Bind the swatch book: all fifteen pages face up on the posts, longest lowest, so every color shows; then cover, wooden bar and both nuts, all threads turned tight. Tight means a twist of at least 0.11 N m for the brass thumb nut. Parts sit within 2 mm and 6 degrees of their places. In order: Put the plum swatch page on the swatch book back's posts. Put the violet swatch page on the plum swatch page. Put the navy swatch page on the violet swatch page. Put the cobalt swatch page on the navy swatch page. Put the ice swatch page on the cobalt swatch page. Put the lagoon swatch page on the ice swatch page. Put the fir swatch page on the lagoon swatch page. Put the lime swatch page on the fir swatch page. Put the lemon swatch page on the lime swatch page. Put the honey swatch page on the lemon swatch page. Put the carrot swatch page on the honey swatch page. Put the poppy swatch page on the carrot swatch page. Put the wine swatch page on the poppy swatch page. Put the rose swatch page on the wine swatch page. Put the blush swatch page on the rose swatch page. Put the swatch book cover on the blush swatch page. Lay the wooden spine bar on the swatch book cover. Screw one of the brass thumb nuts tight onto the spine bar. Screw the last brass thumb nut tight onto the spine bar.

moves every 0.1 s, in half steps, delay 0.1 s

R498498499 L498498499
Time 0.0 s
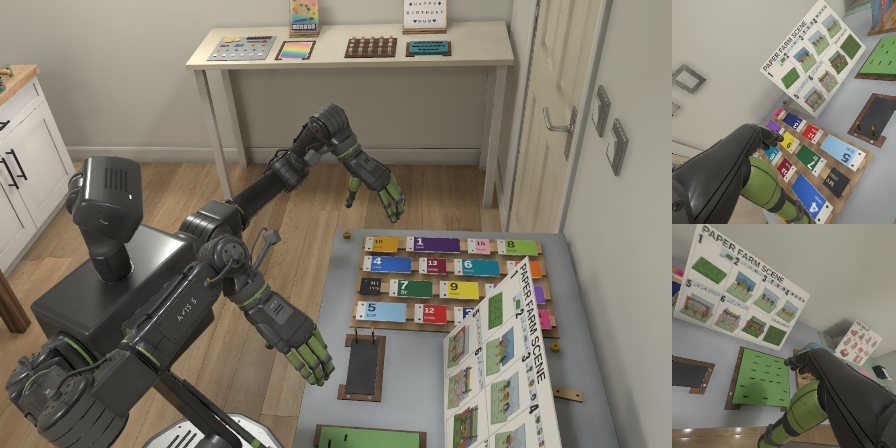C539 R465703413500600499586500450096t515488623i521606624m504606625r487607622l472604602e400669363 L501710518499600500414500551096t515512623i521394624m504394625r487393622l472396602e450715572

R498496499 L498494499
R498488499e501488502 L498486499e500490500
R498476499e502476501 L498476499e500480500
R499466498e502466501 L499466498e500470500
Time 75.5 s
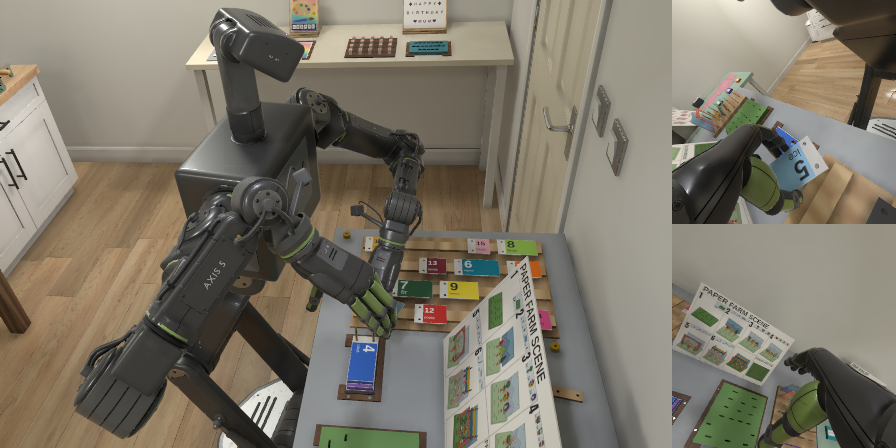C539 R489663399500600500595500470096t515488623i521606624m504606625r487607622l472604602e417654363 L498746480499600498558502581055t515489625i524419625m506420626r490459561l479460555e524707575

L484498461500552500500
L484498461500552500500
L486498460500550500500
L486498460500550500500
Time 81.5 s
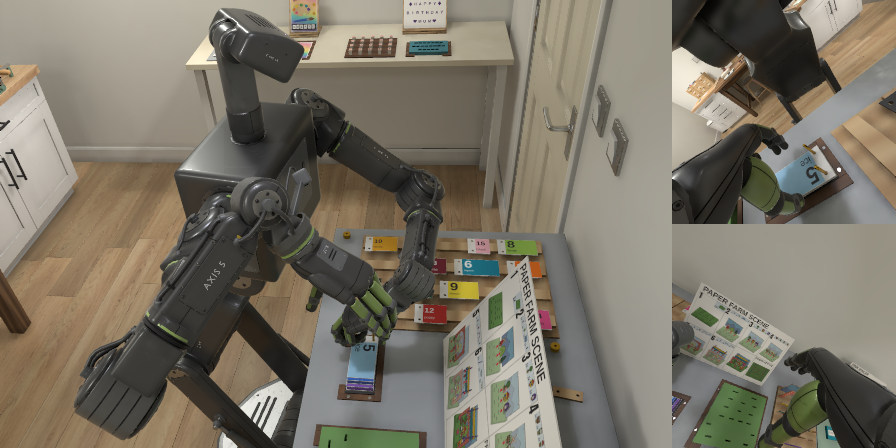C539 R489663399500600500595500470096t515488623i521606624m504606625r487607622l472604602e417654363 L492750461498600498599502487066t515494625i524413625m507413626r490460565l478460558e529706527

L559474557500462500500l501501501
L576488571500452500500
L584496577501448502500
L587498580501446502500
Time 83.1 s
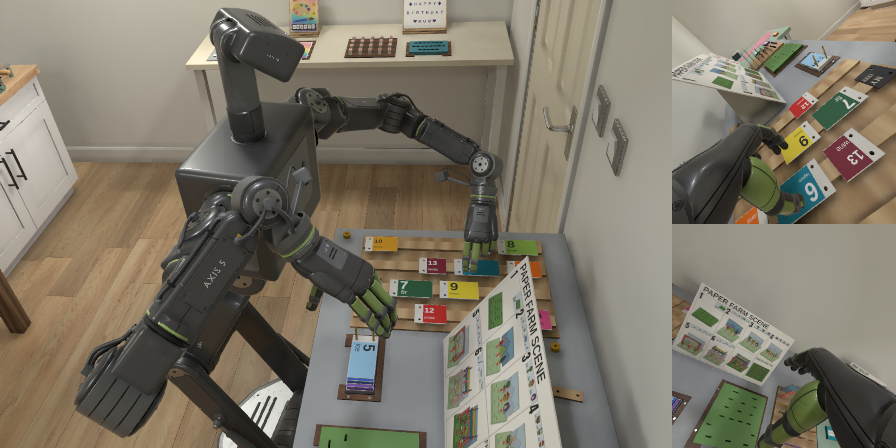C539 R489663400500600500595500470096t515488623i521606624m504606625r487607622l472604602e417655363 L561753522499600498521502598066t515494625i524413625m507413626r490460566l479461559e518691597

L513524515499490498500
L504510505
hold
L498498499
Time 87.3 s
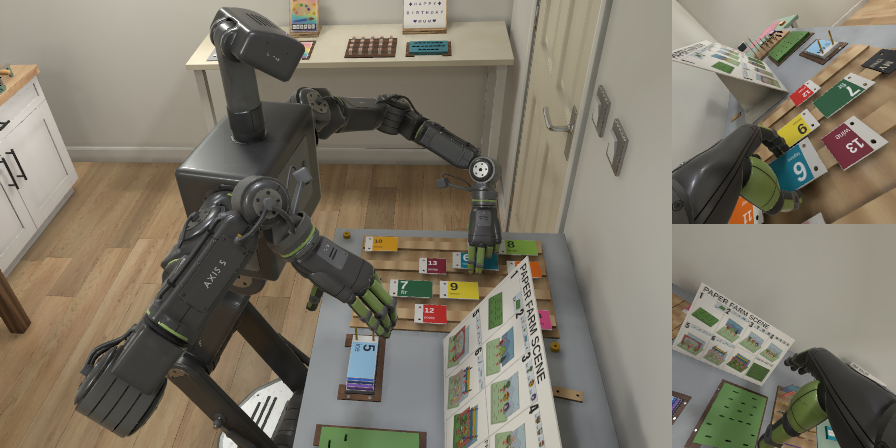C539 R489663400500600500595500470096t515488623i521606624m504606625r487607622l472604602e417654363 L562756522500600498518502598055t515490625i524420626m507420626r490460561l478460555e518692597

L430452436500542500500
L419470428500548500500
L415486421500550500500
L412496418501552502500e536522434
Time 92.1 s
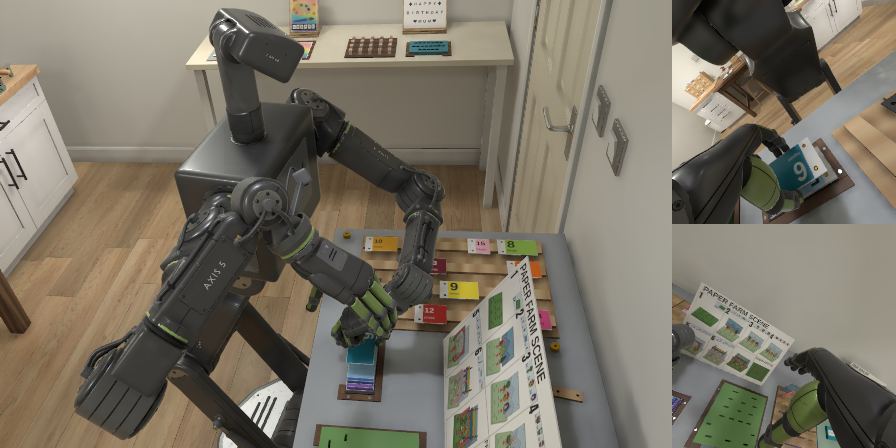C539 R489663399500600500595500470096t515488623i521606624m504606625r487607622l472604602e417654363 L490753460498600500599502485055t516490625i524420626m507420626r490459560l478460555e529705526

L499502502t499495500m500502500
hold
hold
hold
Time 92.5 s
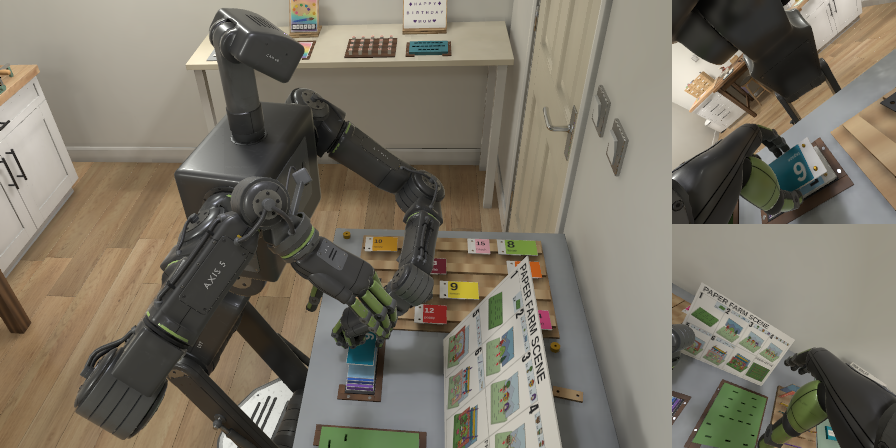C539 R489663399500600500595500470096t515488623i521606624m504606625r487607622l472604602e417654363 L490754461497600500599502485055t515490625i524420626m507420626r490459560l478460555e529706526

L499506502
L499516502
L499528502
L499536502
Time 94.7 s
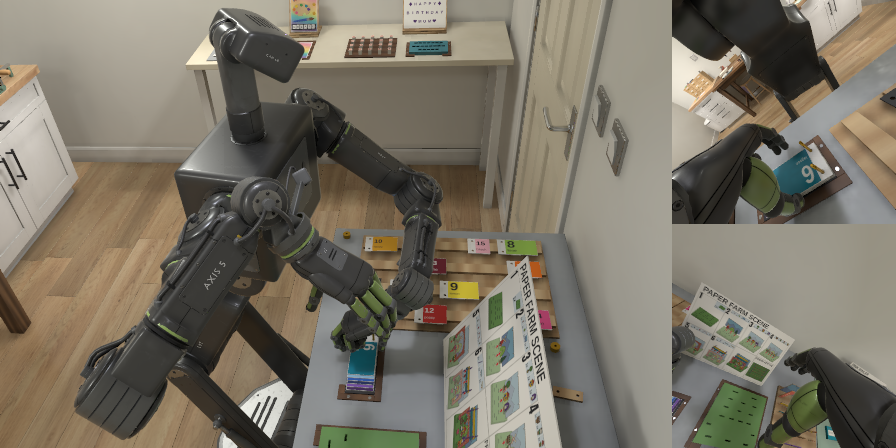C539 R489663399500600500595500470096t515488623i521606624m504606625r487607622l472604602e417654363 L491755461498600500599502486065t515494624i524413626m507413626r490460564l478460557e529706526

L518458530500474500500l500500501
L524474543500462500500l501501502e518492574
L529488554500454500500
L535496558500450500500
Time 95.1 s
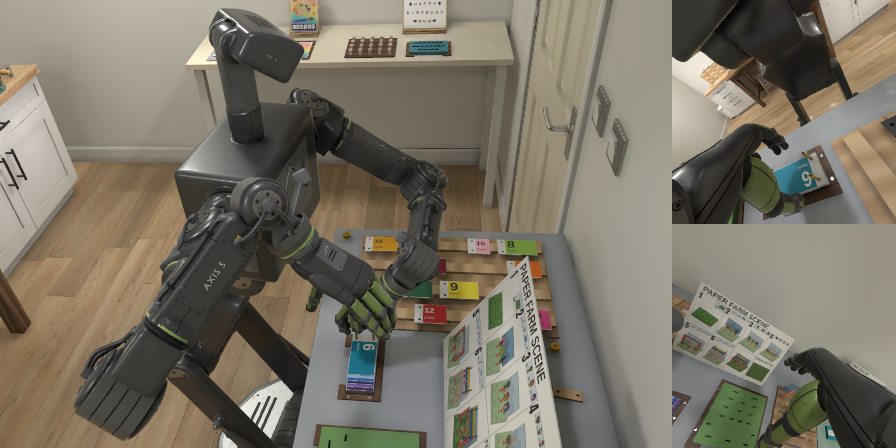C539 R489663399500600500595500470096t515488623i521606624m504606625r487607622l472604602e417654363 L494746466498600500600502504065t515493624i524413626m507413626r490460566l478460559e533704537

L535500560500448500500
L537498560500446500500
L535498558500446500500
L535500558500446500500
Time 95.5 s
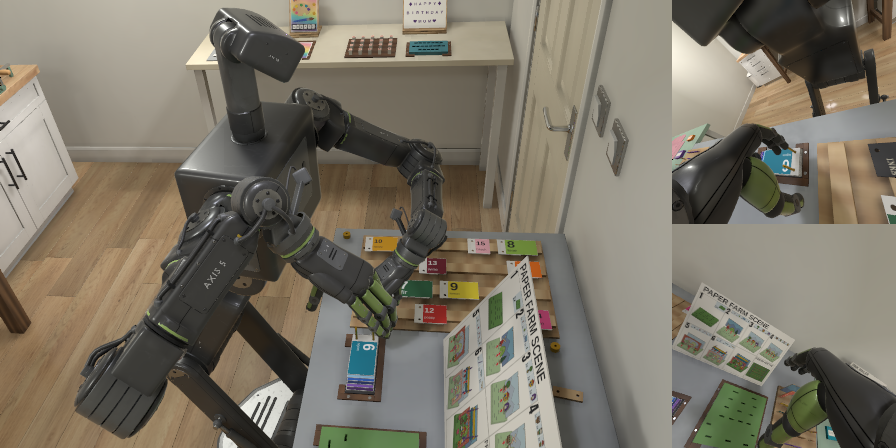C539 R489663399500600500595500470096t515488623i521606624m504606625r487607622l472604602e417654363 L502745479498600499591502542065t515493624i524413626m507413626r490460566l479461560e531704560

L535500560500448500500
L535498560500448500500
L535500560499446498500
L535502560499446498500
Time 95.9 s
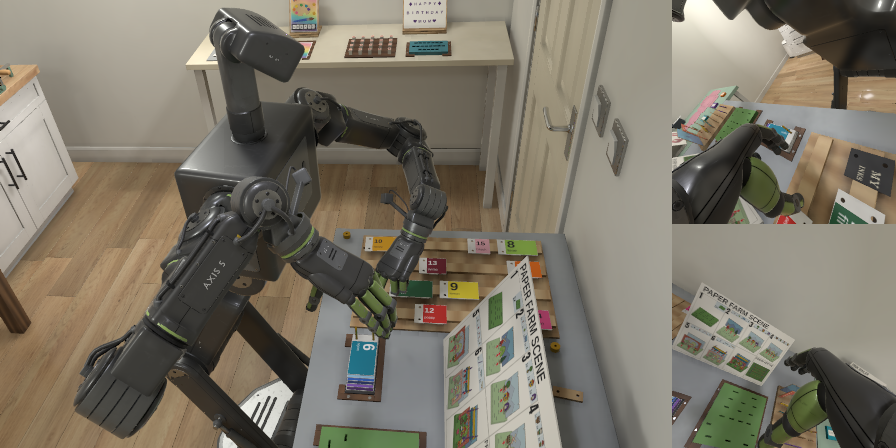C539 R489663399500600500595500470096t515488623i521606624m504606625r487607622l472604602e417655363 L510745491498600499567502575065t515493624i524413626m507413626r490460566l479461560e524700582

L535514558500448500500
L534528556500450500500
L529542548499458498500
L522548537499466498500
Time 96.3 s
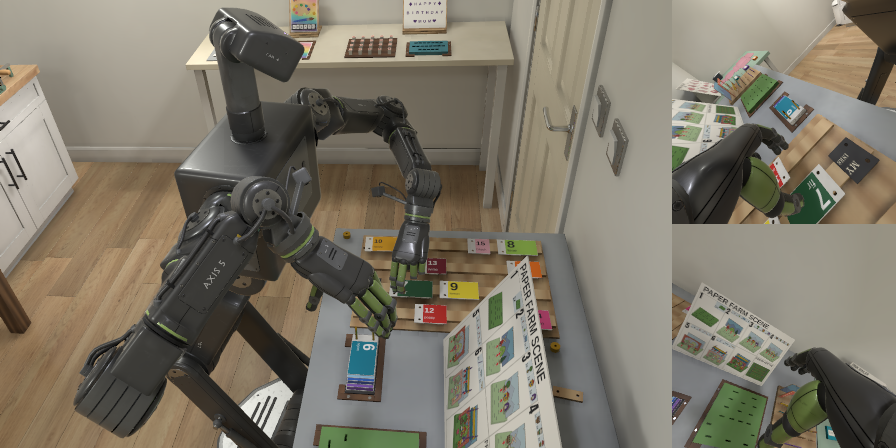C539 R489663399500600500595500470096t515488623i521606624m504606625r487607622l472604602e417655363 L518749504499600498532502595065t515493624i524413626m507413626r490460566l479461560e514694599

L513540523500478500500
L506528513500488500500
L504512505
hold
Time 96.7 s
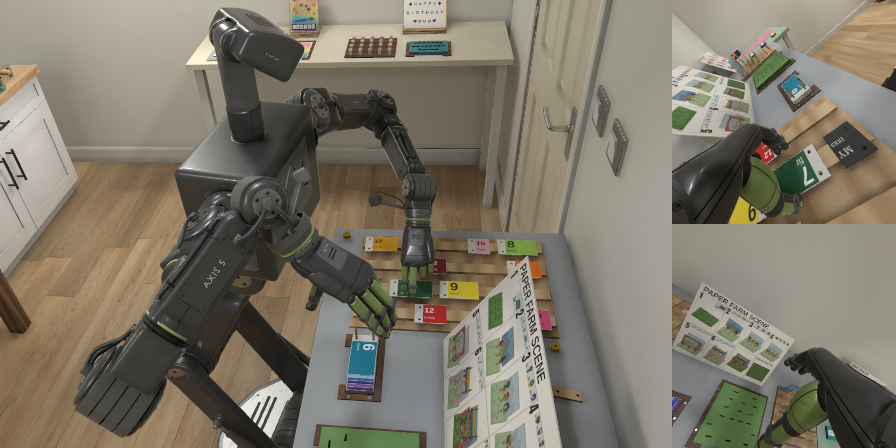C539 R489663399500600500595500470096t515488623i521606624m504606625r487607622l472604602e417655363 L521757509499600498514502599065t515493624i524413626m507413626r490460566l479461560e509693604

hold
L498498501
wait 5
L499500498
hold
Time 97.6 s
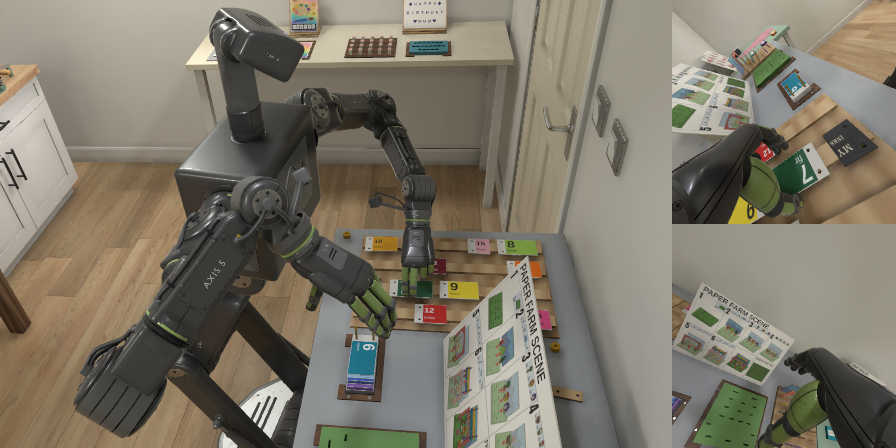C539 R489663399500600500595500470096t515488623i521606624m504606625r487607622l472604602e417655363 L522758509500600498514502599065t515493624i524413626m507413626r490460566l479461560e508693604

hold
hold
L498510501
L498520501500498500500
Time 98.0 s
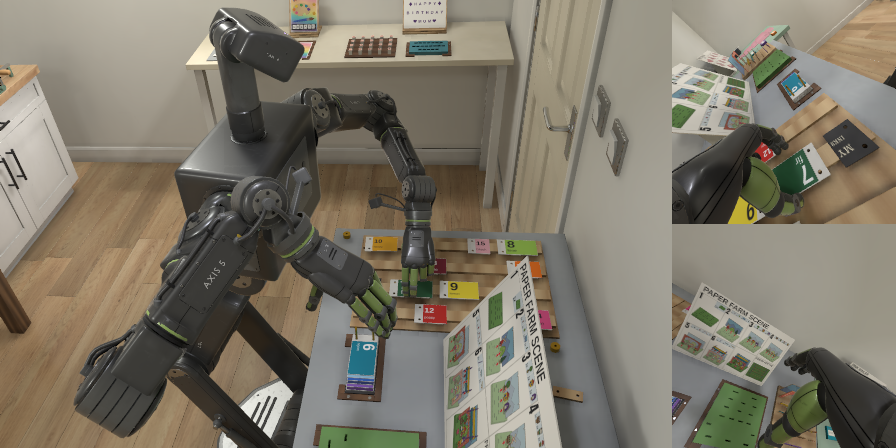C539 R489663399500600500595500470096t515488623i521606624m504606625r487607622l472604602e417655363 L522758509500600498514502599065t515493624i524413626m507413626r490460566l479461560e509693604

L498524501
L498520501
L498514501
hold
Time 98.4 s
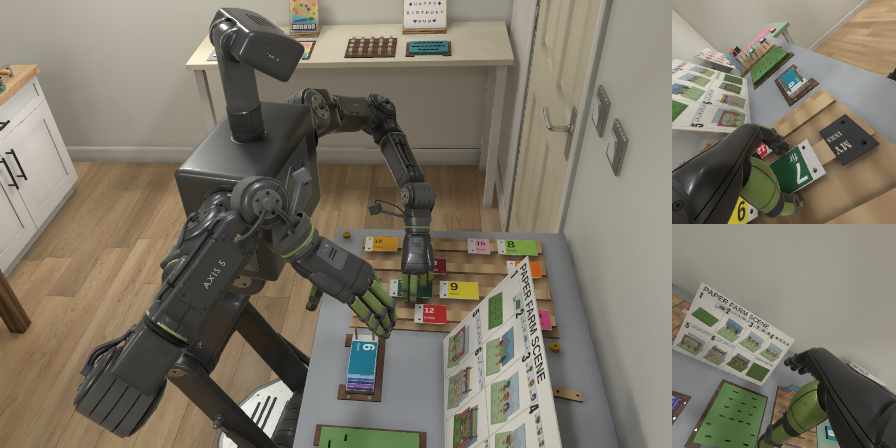C539 R489663399500600500595500470096t515488623i521606624m504606625r487607622l472604602e417655363 L521763509499600498513502599065t515493624i524413626m507413626r490460566l479461560e508695603

hold
hold
L498500501
hold
hold
Lm500500499
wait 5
Lt500494501i500504500m500505501
Lt500494500
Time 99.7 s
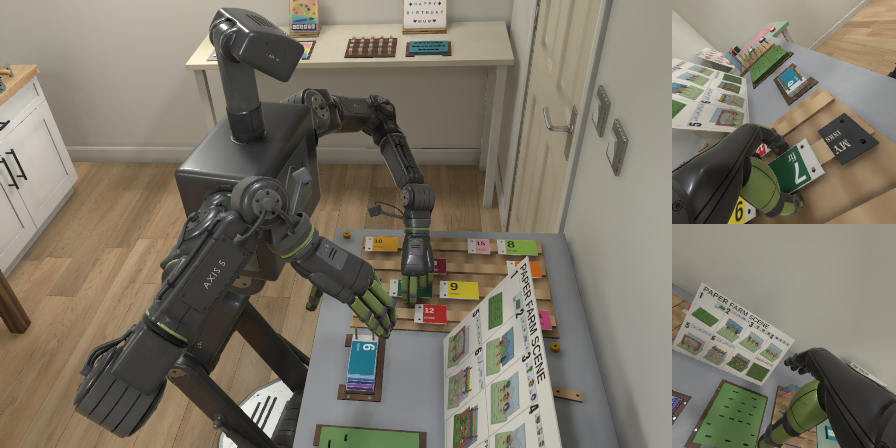C539 R489663399500600500595500470096t515488623i521606624m504606625r487607622l472604602e417655363 L521764509500600498513502599065t515493624i524413626m507413625r490460566l479461560e508696603

Li500504500m500505500
Lt500496500i500504500m500504500
Lt500499500i500501500m500502500
Lt500496500i500501500m500503500r500499498l500500498
L501496502t500495500r500500497
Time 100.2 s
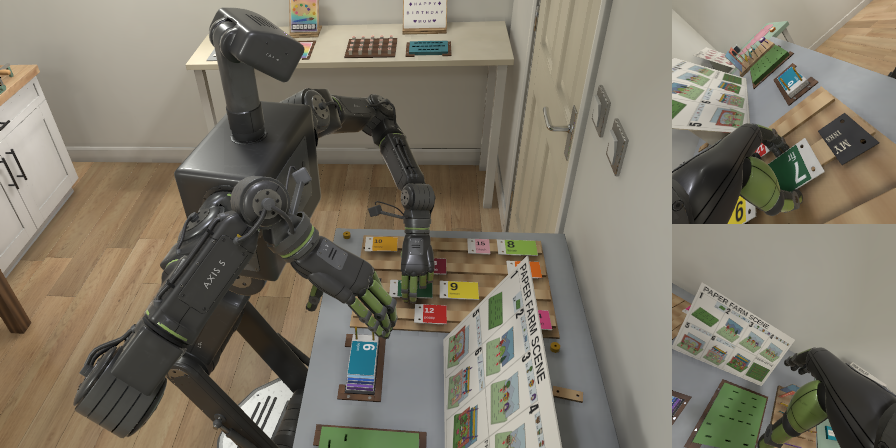C539 R489663399500600500595500470096t515488623i521606624m504606625r487607622l472604602e417655363 L521764509500600498513502599056t515489624i524418626m507419626r490460566l479461560e508696603

L501488502t500494500i500502500l500500497
L497472497499504498500m500503499r500500497
L493454490500508500500i499503500m500504499r500500497l500500498
L486440481500518500500
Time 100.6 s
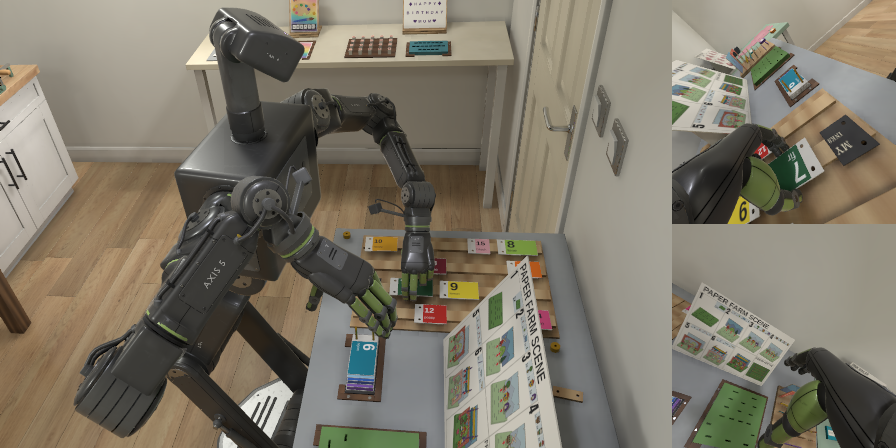C539 R489663399500600500595500470096t515488623i521606624m504606625r487607622l472604602e417655363 L521761508500600498514502599055t515488625i524418626m507419626r491460563l479461557e508695603

L477434467500530500500r499499498l500499498
L471442454500538500500
L467460447500546500500
L465476442501550502500
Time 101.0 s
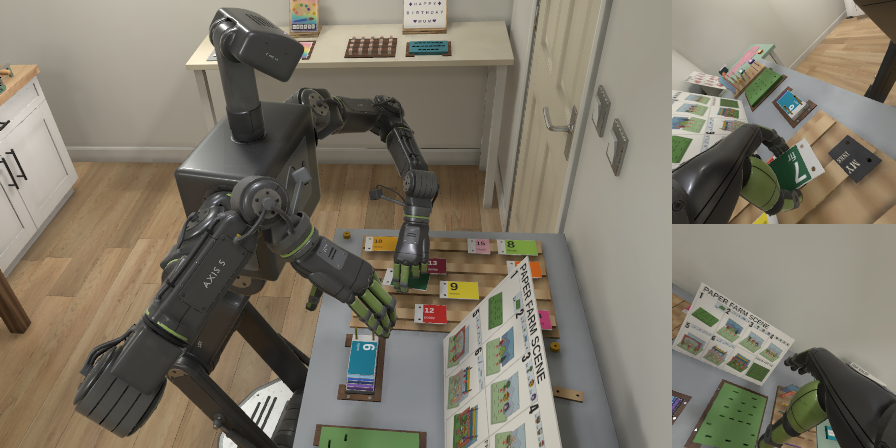C539 R489663399500600500595500470096t515488623i521606624m504606625r487607622l472604602e417655363 L517748502500600498534502594055t515489625i523419626m507419625r490459560l478460555e515695598

L465490442502550501500
L463498440500552500500
L461498441500552500500
L463498442500550500500
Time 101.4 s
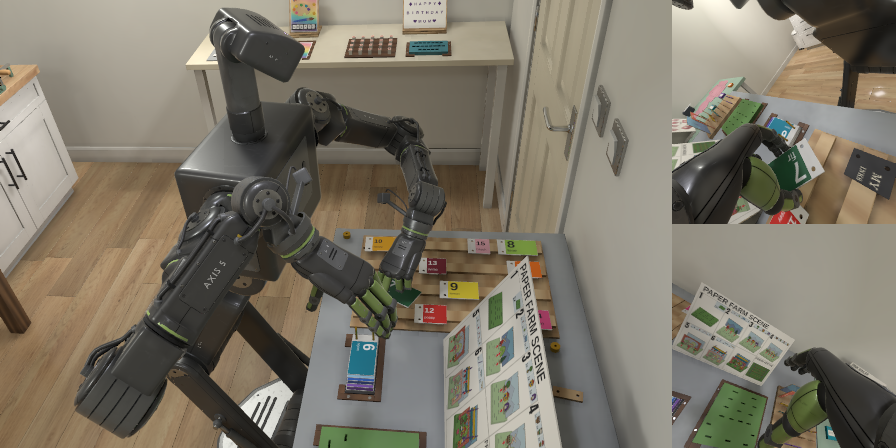C539 R489663399500600500595500470096t515488623i521606624m504606625r487607622l472604602e417654363 L510746489499600499567502574055t515489625i523419626m507419625r490459560l478460555e525702579

L464498444500550500500
L462498443500550500500
L463498442500550500500
L464500444500550500500
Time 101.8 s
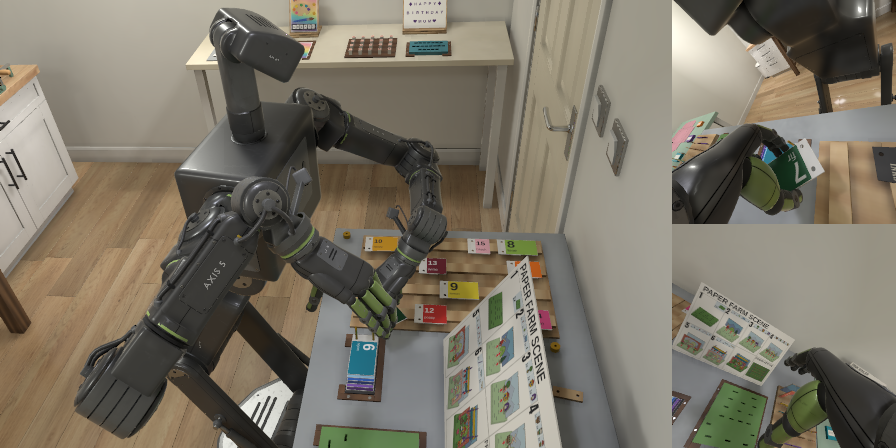C539 R489663399500600500595500470096t515488623i521606624m504606625r487607622l472604602e417654363 L502746476499600500590501543055t515489625i523419626m507419625r490459560l478460555e531705557

L462504445500550500500
L465508446500548500500
L468514451500544500500
L476516461500536500500
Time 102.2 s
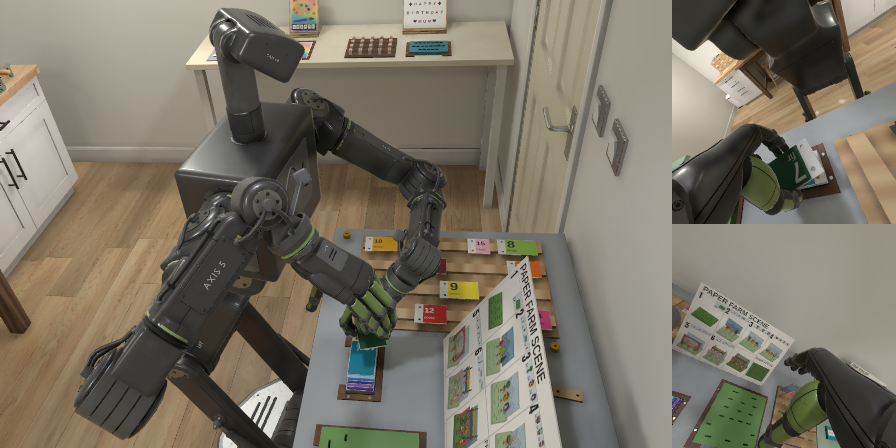C539 R489663399500600500595500470096t515488623i521606624m504606625r487607622l472604602e417654363 L494747463498600500600502507055t515489625i523419626m507419625r490459560l478460555e531705534

L482512476498522501500
L490506488498512501500t499495500i501502500
hold
hold
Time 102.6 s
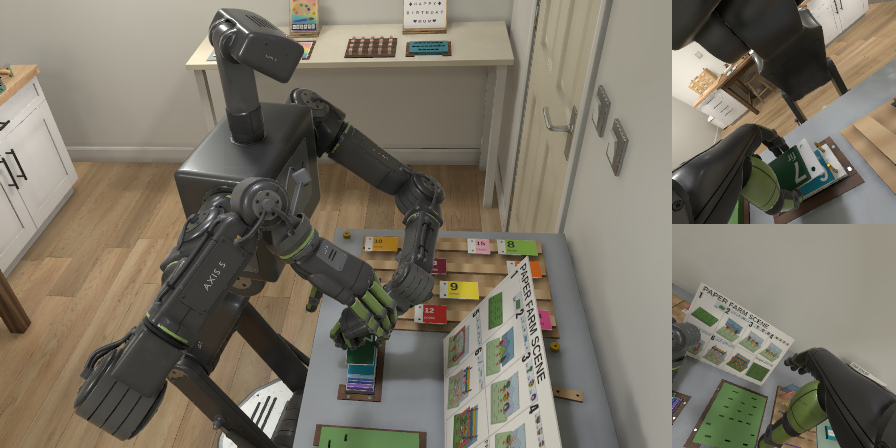C539 R489663399500600500595500470096t515488623i521606624m504606625r487607622l472604602e417654363 L490750456498600500599502487055t515489625i524419626m507419625r490459560l478460555e528705522

L499498502
hold
hold
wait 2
Lt501494500
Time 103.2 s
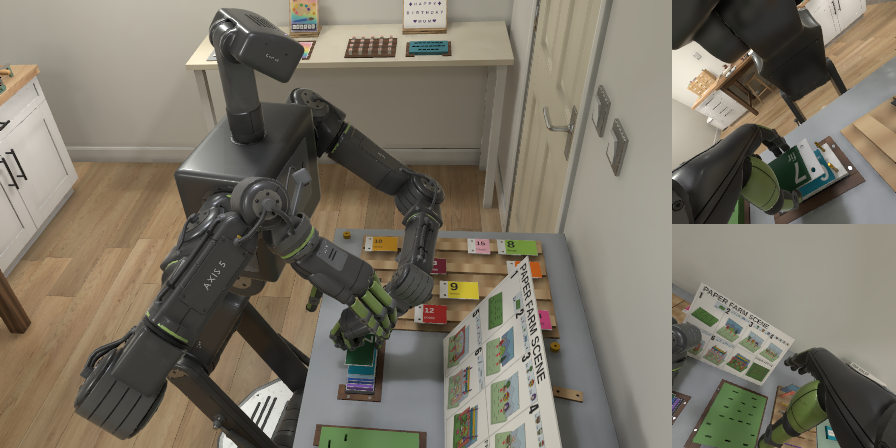C539 R489663399500600500595500470096t515488623i521606624m504606625r487607622l472604602e417654363 L490750456498600500599502487055t514489625i524419626m507419625r490459560l478460555e528705522

hold
hold
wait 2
L499500504
hold
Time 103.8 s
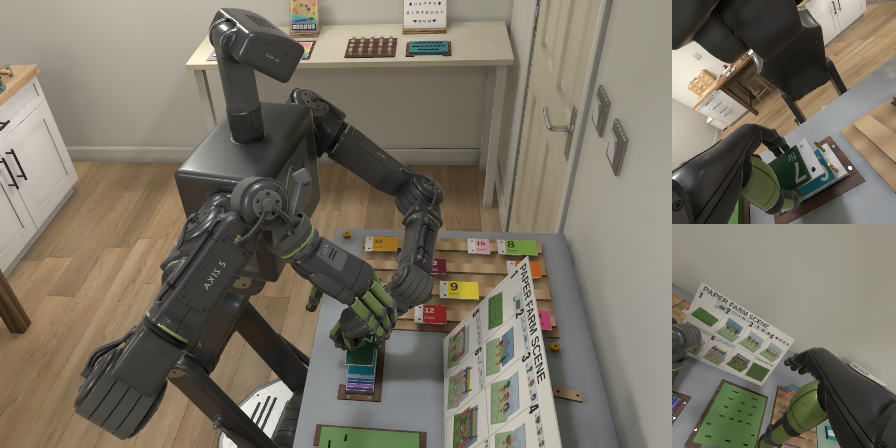C539 R489663399500600500595500470096t515488623i521606624m504606625r487607622l472604602e417654363 L490750456498600500599502487055t515489625i524419626m507419625r490459560l478460555e528705522

hold
hold
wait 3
L500500515
L502504527502502499500
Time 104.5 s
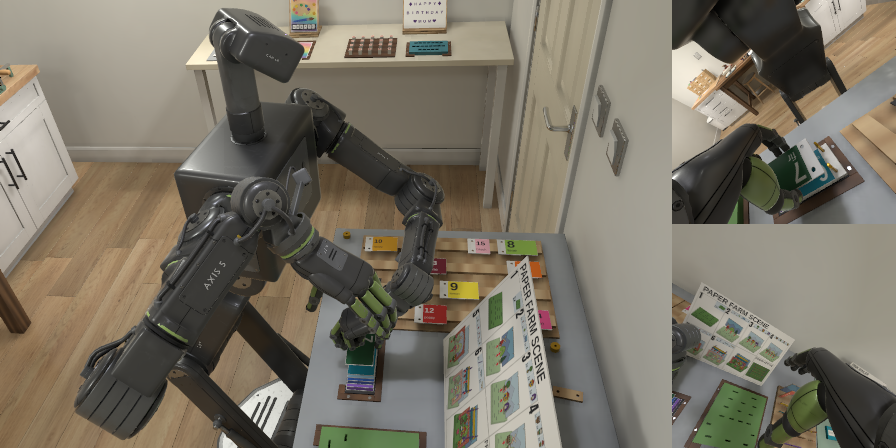C539 R489663399500600500595500470096t515488623i521606624m504606625r487607622l472604602e417654363 L490750457498600500599502487055t515489625i524419626m507419625r490459560l478460555e528705523

L502506527
L502506520
L501506510
L501506504
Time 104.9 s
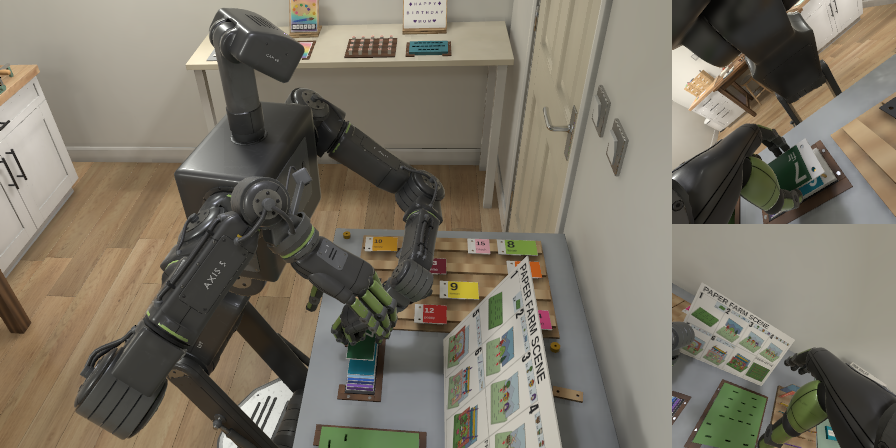C539 R489663399500600500595500470096t515488623i521606624m504606625r487607622l472604602e417654363 L491752462498600501599502486055t515489625i524419626m507419625r490459560l478460555e529706526

hold
L499502502
hold
L499500502
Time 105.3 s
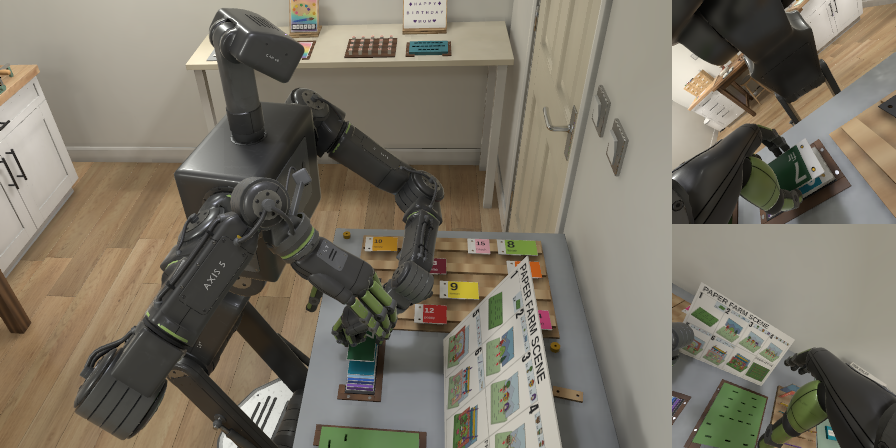C539 R489663399500600500595500470096t515488623i521606624m504606625r487607622l472604602e417654363 L491753462498600501599502486055t515489625i524419626m507419625r490459560l478460555e529706527

L498500501
hold
L499500502
hold
L499502504
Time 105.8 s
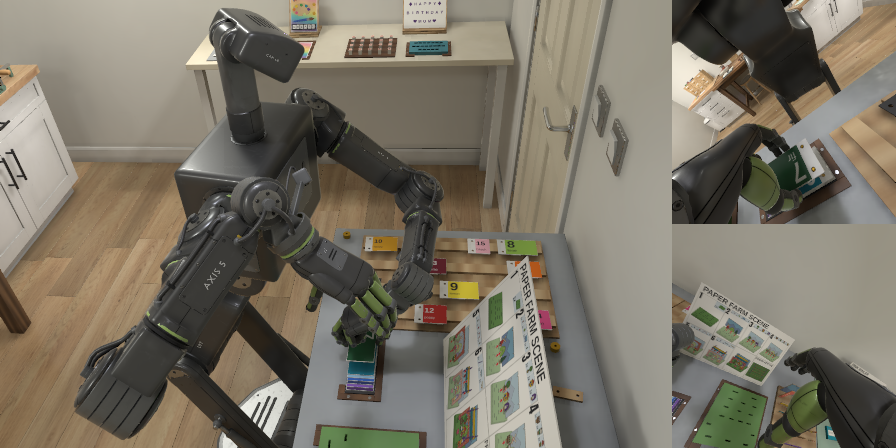C539 R489663399500600500595500470096t515488623i521606624m504606625r487607622l472604602e417654363 L491753461498600501599502486055t515489625i524419626m507419625r490459560l478460555e529706527

L499502502
Lt501494499i499502499m499503500
hold
hold
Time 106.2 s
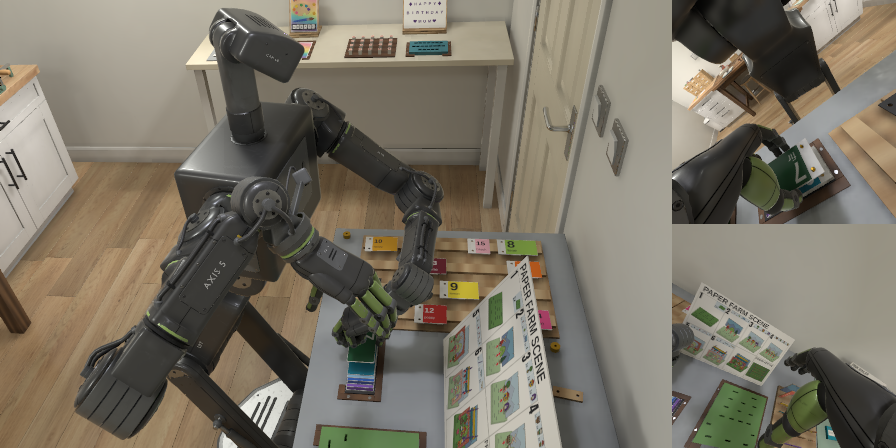C539 R489663399500600500595500470096t515488623i521606624m504606625r487607622l472604602e417654363 L491754461498600501599502486055t515489625i524419626m506419625r490459560l478460555e529707527

L499506502
L499514502
L499526502
L499534502
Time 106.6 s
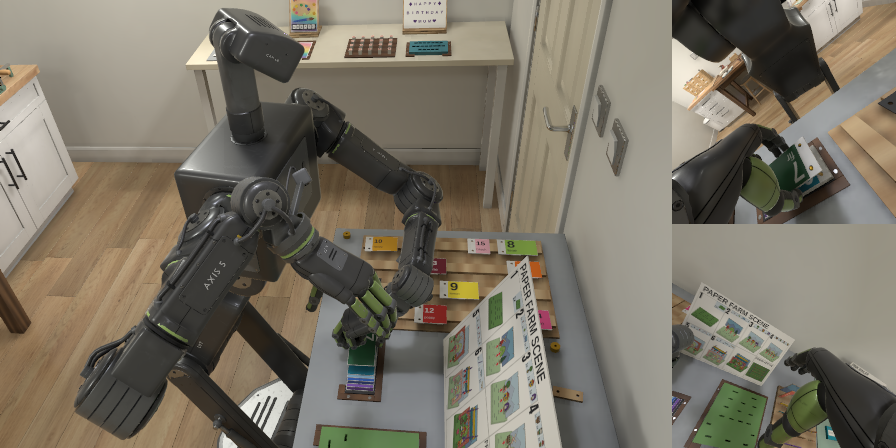C539 R489663399500600500595500470096t515488623i521606624m504606625r487607622l472604602e417654363 L491755462498600501599502486055t515488624i524419625m506419626r490459560l478460555e528707527

L499530502
L499518502e499500496
L499508502t500495500i500503500m501504499
hold
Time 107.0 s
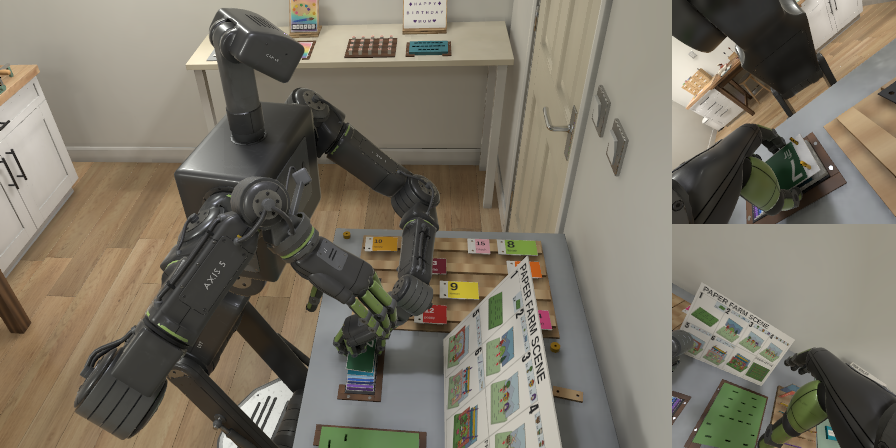C539 R489663399500600500595500470096t515488623i521606624m504606625r487607622l472604602e417654363 L491761461498600501599502486051t516486624i523420625m506421625r490459560l478460555e527709527

L499504502500500500500
Lm500503500
Lt499496500i500501500m500502500
Lt500499500m500501500
Lt500501500i500499500m500499500
Lt500503500i500496500m500497500
